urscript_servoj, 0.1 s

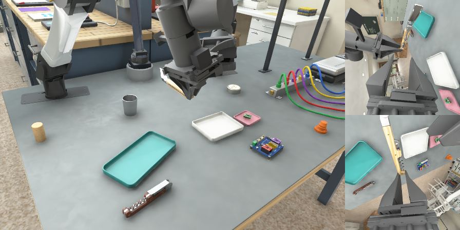R joints 30 37 54 72 75 23, 425 -21 136, 12 37 -92, -17 92 35, 14. L joints 35 -18 151 -26 85 76, 343 31 155, 73 -62 -29, -8 34 -94, 42. Camera 849 -274 383, -76 38 -53, 42 91 5
servoj([0.5192, 0.6425, 0.9474, 1.2505, 1.3076, 0.4072]) # right
rq_move(208) # right
servoj([0.6086, -0.3113, 2.6271, -0.4496, 1.4771, 1.3316]) # left
rq_move(113) # left

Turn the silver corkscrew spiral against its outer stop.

rq_move(245) # right
servoj([0.4559, -0.1742, 2.4992, -0.3795, 1.1554, 1.2561]) # left
